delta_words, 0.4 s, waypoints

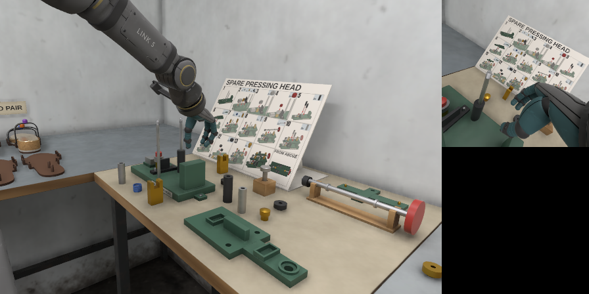R -56 181 724, -20 95 24, 74 -1 68, 36, tips 12 15 104, 18 63 105, 3 64 105. Base. Camera 1117, 1 25 97, 100 -3 0

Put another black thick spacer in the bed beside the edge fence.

R right 72 down 10 near 80 tipnear 15 cw 29 tipright 7 open 1t500500500i500500500m501501501 B500500500
